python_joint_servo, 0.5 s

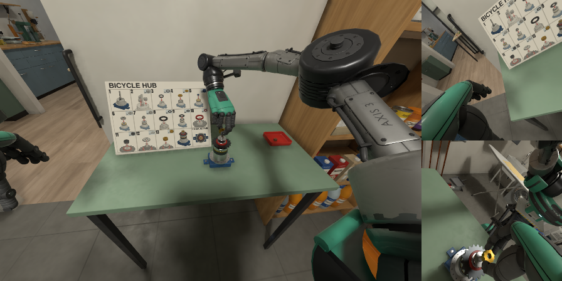R joints 125 28 -132 59 137 -116 -161, 510 -269 168, 0 0 -100, -100 -3 0, 17, tips 15 28 124, 24 60 125, 6 60 125, -10 43 56, -22 42 51. L joints 60 58 -30 132 59 -101 51, 451 212 195, 0 1 -100, -100 0 0, 96, tips 15 12 123, 21 -106 124, 4 -106 125, -13 -107 122, -28 -104 102. Torso joints 231. Base. Camera 144 -38 445, 71 -36 -61, -41 -91 6
right.servo_j([2.181, 0.483, -2.298, 1.032, 2.393, -2.018, -2.804])
right.gripper.move(0.017)
right.move_thumb(0.015, 0.028, 0.124)
right.move_index(0.024, 0.060, 0.125)
right.move_middle(0.006, 0.060, 0.125)
right.move_ring(-0.010, 0.043, 0.056)
right.move_little(-0.022, 0.042, 0.051)
left.servo_j([1.044, 1.020, -0.522, 2.296, 1.029, -1.769, 0.884])
left.gripper.move(0.096)
left.move_thumb(0.015, 0.012, 0.123)
left.move_index(0.021, -0.106, 0.124)
left.move_middle(0.004, -0.106, 0.125)
left.move_ring(-0.013, -0.107, 0.122)
left.move_little(-0.028, -0.104, 0.102)
torso.move(0.231)
base.move(0.000, 0.000, 0.000)

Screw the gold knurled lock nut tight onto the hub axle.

right.servo_j([2.165, 0.495, -2.296, 1.041, 2.378, -2.002, -2.806])
right.gripper.move(0.002)
right.move_thumb(0.017, 0.047, 0.119)
right.move_index(0.022, 0.052, 0.122)
right.move_middle(0.005, 0.052, 0.121)
right.move_little(-0.021, 0.041, 0.052)
